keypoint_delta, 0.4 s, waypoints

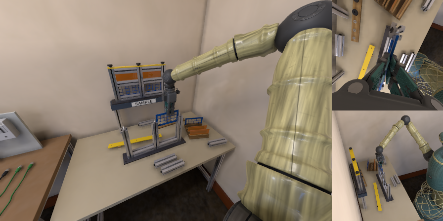R 23 381 638, 1 100 -1, 41 -1 -91, 5. Base. Head -31 30. Camera 679, 0 50 87, 100 0 0

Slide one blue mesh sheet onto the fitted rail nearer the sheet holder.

R500607500501500496498500505 B500500500
